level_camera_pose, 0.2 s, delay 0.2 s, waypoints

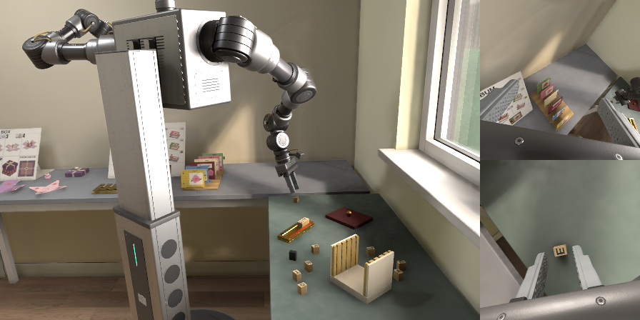R 198 548 1392, 30 94 -17, -48 -1 -88, 36. L -451 -4 1728, 71 60 36, 55 -16 -82, 110. Base. Camera 1370, -2 28 96, 100 5 0
R549637598530594483452499412036 L387499682571560536555484418110 B500500500

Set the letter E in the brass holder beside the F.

R549637598530594483451500413036
